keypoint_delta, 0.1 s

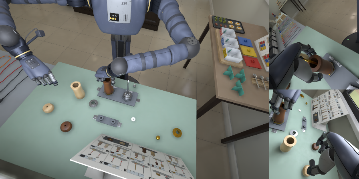R -348 519 371, 0 100 0, 77 0 -63, 29, tips 16 16 107, 16 78 107, 6 43 74, -10 40 66, -21 39 59. L -102 586 441, 1 100 0, 83 -1 -56, 59, tips 15 -10 124, 24 -84 125, 6 -84 126, -10 -41 65, -21 -39 60. Base. Camera 711, 7 83 55, 100 -9 0

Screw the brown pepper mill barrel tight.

R500500500496500503503500497t500499500i500501500m500500500r500500500l500500500 L501499501514501525482500474t500500500i500500500m500499500r500500501l500500499 B500500500
